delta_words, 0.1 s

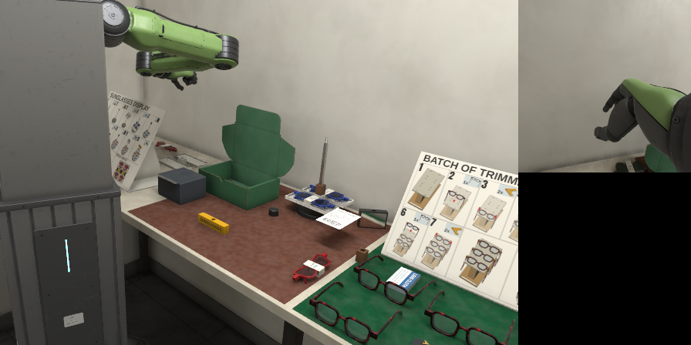R -253 251 1623, 15 73 67, 85 -45 29, 22, tips 15 21 124, 15 72 126, 6 43 74, -10 40 66. Base. Camera 578, 2 34 94, 100 -7 0

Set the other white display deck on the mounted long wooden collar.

R right 1 up 1 near 2 tipaway 0 close 1t500500500i500500500m500501500r500500500 B500500500
